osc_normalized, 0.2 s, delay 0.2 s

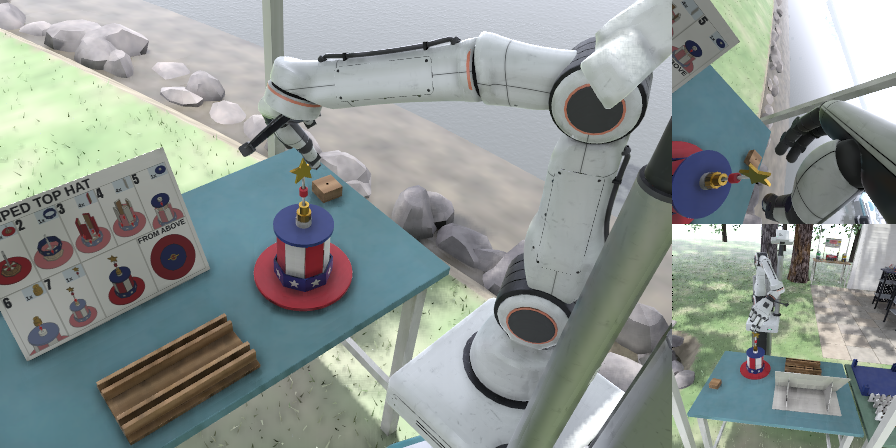R 578 49 1163, -3 -43 -90, 98 -17 5, 59, tips 21 26 176, 34 107 178, 9 107 178, -14 58 93, -31 56 84. Base. Camera -168 661 1857, 53 -51 -68, -66 -75 4

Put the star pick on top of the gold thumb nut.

[-0.109, -0.013, 0.128, -0.008, 0.005, -0.011, 0.12, 0.000, 0.000, 0.000, 0.000, 0.000, 0.000, 0.000, 0.000, 0.000, 0.000, 0.000, 0.000, 0.000, 0.000, 0.000, 0.000, 0.000, 0.000]
